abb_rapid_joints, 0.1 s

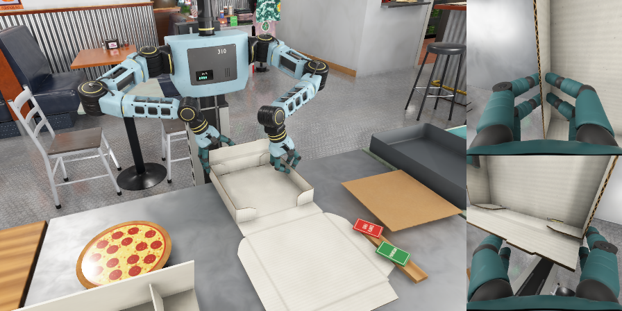R joints 72 54 -93 126 -102 58 -30, 363 -67 69, 2 42 -91, 20 -89 -41, 112, tips 18 -67 131, 19 68 130, -19 66 131, -19 -66 131. L joints 74 27 -92 89 -113 96 -28, 482 150 37, 1 31 -95, -2 -95 -31, 0, tips 19 8 125, 19 -7 126, -19 -5 125, -19 10 127. Torso joints 687. Base. Camera 1296 -306 622, -83 26 -50, 32 95 -5
T_ROB_R: MoveAbsJ [72.4,53.6,-92.7,125.9,-101.9,58.5,-29.7], vmax, fine, tool0;
T_ROB_R: g_MoveTo 111.7;
T_ROB_R: Set_thumb [18.2,-66.6,130.6];
T_ROB_R: Set_index [18.6,68.3,130.1];
T_ROB_R: Set_middle [-18.6,66.2,130.8];
T_ROB_R: Set_ring [-18.6,-65.8,130.9];
T_ROB_L: MoveAbsJ [74.4,27.2,-92.4,88.7,-112.5,96.0,-27.9], vmax, fine, tool0;
T_ROB_L: g_MoveTo 0.0;
T_ROB_L: Set_thumb [18.6,8.0,125.5];
T_ROB_L: Set_index [18.6,-6.6,125.6];
T_ROB_L: Set_middle [-18.6,-4.8,125.1];
T_ROB_L: Set_ring [-18.6,9.6,126.6];
Set_torso [687.3];
Set_base [0.0,0.0,0.0];

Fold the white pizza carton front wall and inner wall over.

T_ROB_R: MoveAbsJ [72.6,51.8,-92.3,124.1,-101.3,59.6,-26.0], vmax, fine, tool0;
T_ROB_R: g_MoveTo 103.6;
T_ROB_R: Set_thumb [18.3,-66.1,131.5];
T_ROB_R: Set_index [18.6,56.5,135.0];
T_ROB_R: Set_middle [-18.6,65.3,130.9];
T_ROB_R: Set_ring [-18.6,-65.8,131.0];
T_ROB_L: MoveAbsJ [74.4,27.0,-92.5,88.6,-112.5,96.0,-28.3], vmax, fine, tool0;
T_ROB_L: Set_thumb [18.6,2.5,122.7];
T_ROB_L: Set_index [18.6,11.4,113.6];
T_ROB_L: Set_middle [-18.6,10.3,116.0];
T_ROB_L: Set_ring [-18.6,-15.1,110.4];
Set_base [-0.1,0.0,0.0];
